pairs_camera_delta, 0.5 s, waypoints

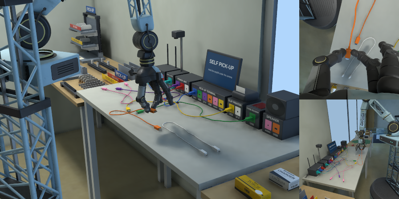R 5 28 1688, 8 95 29, 67 -27 69, 12, tips 0 -21 175, 30 95 176, 0 15 177, -30 95 176. Base. Camera 705, -4 -94 -33

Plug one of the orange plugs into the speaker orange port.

position x=+129 y=-76 z=-79 rotation rx=-2.3 ry=-23.9 rz=-7.9 grip=-12 thumb thumb_x=+0 thumb_y=+15 thumb_z=-5 index index_x=+0 index_y=+0 index_z=+0 middle middle_x=+0 middle_y=-21 middle_z=-9 ring ring_x=+0 ring_y=+0 ring_z=+0 | base forward=+0 left=+0 turn_left=+0.0
